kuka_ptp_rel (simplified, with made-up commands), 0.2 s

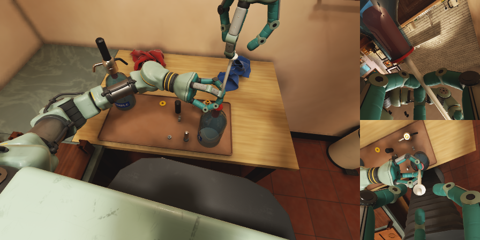R joints 122 15 -94 92 -97 114 -5, 443 -16 1258, 0 0 -100, -71 -70 0, 47, tips 0 -32 146, 27 16 146, -28 16 146. L joints 45 35 -57 98 -54 58 -8, 439 -24 1092, -17 -99 3, 99 -17 -1, 3, tips 0 14 132, 5 -4 132, -7 -5 132. Torso joints 453. Base. Head 14 57. Camera 95 18 1475, 52 13 -84, 25 -97 0

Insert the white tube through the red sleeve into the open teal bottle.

R: PTP_REL {A1 -1.01, A2 0.05, A3 -0.10, A4 0.74, A5 -0.45, A6 -0.96, A7 1.00}
R: GRIP(39.8)
R: SET_thumb({thumb_x 0.0, thumb_y 3.3, thumb_z 0.0})
R: SET_index({index_x -4.9, index_y -2.1, index_z -0.3})
R: SET_middle({middle_x 3.5, middle_y -2.0, middle_z 0.1})
L: GRIP(0.0)
